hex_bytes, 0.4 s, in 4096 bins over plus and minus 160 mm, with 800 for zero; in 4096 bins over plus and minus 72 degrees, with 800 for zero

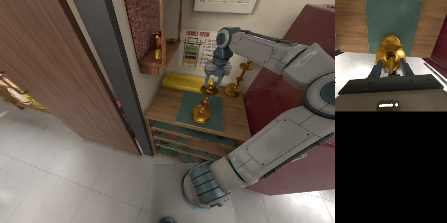R 239 371 505, 1 100 0, 99 -1 -11, 49. Base. Camera 671, 0 76 65, 100 0 0

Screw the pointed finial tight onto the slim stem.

8007FB812800800800D2C800800800
